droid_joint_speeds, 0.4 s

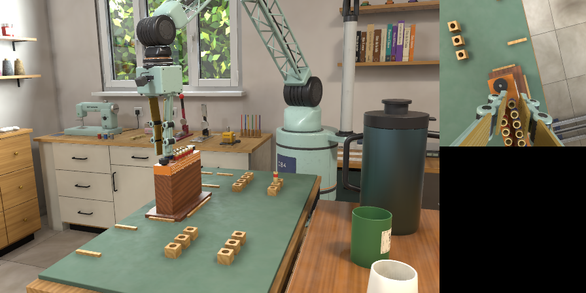R joints -15 41 85 1 54 2, 867 236 218, 0 1 -100, 23 -97 -1, 25. Torso joints 175. Base. Camera 1356 1271 453, -54 -81 -20, -83 56 -3

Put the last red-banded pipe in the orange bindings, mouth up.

[-0.01, -0.05, -0.02, -0.01, 0.06, -0.02, 0.87, 0.000, 0.000, 0.000, 0.000]
